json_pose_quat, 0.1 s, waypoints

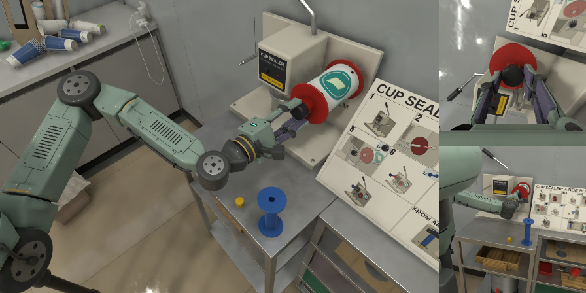R 875 -90 1015, 100 3 0, 1 -28 -96, 42. Base. Camera 510 -387 1446, 30 59 -75, 81 -58 -13
{"arm": {"position": [0.875, -0.090, 1.015], "rotation": [0.433, -0.571, 0.415, -0.560], "gripper": 0.042}, "base": [0.000, 0.000, 0.000]}

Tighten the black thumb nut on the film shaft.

{"arm": {"position": [0.873, -0.089, 1.014], "rotation": [0.432, -0.576, 0.411, -0.559], "gripper": 0.036}, "base": [0.001, 0.000, 0.000]}
